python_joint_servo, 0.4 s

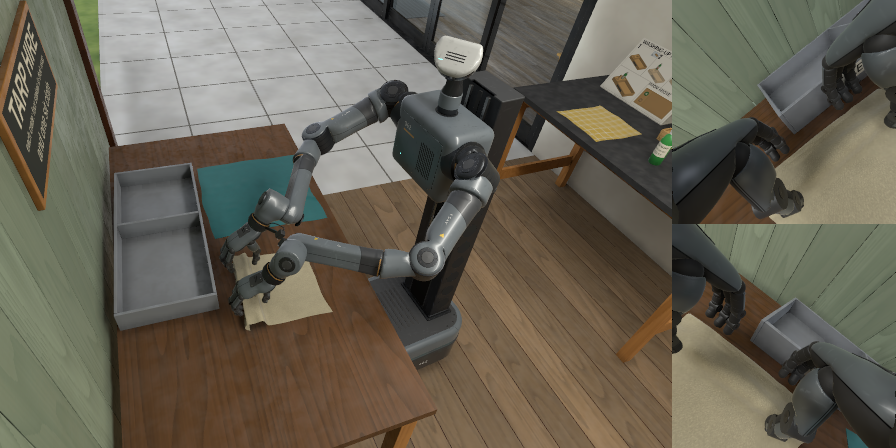R joints 63 21 -66 69 32 -65 71, 713 14 55, 1 5 -100, 100 -6 1, 54, tips 17 12 123, 27 82 125, 6 82 124, -16 82 121. L joints 50 38 -47 75 45 -56 31, 732 157 54, -1 -6 -100, -98 21 0, 54, tips 17 -11 123, 27 -82 125, 6 -82 125, -16 -83 121. Torso joints 623. Base. Camera 932 947 1129, -36 -63 -69, -90 43 7
right.servo_j([1.104, 0.370, -1.156, 1.200, 0.567, -1.142, 1.235])
right.gripper.move(0.054)
right.move_thumb(0.017, 0.012, 0.123)
right.move_index(0.027, 0.082, 0.125)
right.move_middle(0.006, 0.082, 0.124)
right.move_ring(-0.016, 0.082, 0.121)
left.servo_j([0.873, 0.655, -0.824, 1.315, 0.790, -0.984, 0.547])
left.gripper.move(0.054)
left.move_thumb(0.017, -0.011, 0.123)
left.move_index(0.027, -0.082, 0.125)
left.move_middle(0.006, -0.082, 0.125)
left.move_ring(-0.016, -0.083, 0.121)
torso.move(0.623)
base.move(0.000, 0.000, 0.000)

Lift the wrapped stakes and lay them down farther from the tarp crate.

right.servo_j([1.088, 0.356, -1.166, 1.179, 0.550, -1.119, 1.242])
right.move_thumb(0.017, 0.011, 0.123)
right.move_index(0.026, 0.082, 0.124)
left.servo_j([0.859, 0.644, -0.832, 1.299, 0.777, -0.960, 0.546])
left.gripper.move(0.055)
left.move_index(0.027, -0.083, 0.125)
